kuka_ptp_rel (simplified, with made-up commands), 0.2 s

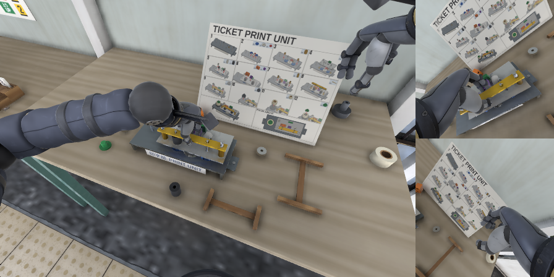R joints 115 69 -85 121 81 -89 56, 486 -297 1135, 0 0 -100, 100 -9 0, 36, tips 15 21 125, 23 72 125, 6 73 125, -10 40 66, -21 39 59. L joints 73 35 -75 121 48 -83 62, 496 36 951, -1 0 -100, -93 36 1, 17, tips 15 -30 124, 24 -62 126, 6 -62 126, -10 -41 62, -21 -39 56. Torso joints 666. Base. Head 0 50. Camera 139 -12 1374, 64 1 -77, 0 -100 -1

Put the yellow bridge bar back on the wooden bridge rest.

R: PTP_REL {A1 0.03, A2 0.02, A3 0.02, A4 0.05, A5 0.02, A6 -0.03, A7 0.03}
R: GRIP(36.7)
L: PTP_REL {A1 0.53, A2 -0.12, A3 0.48, A4 0.10, A5 0.73, A6 -0.56, A7 -0.06}
L: GRIP(2.5)
L: SET_ring({ring_x 0.0, ring_y 0.1, ring_z -1.4})
L: SET_little({little_x 0.1, little_y -0.1, little_z -1.5})
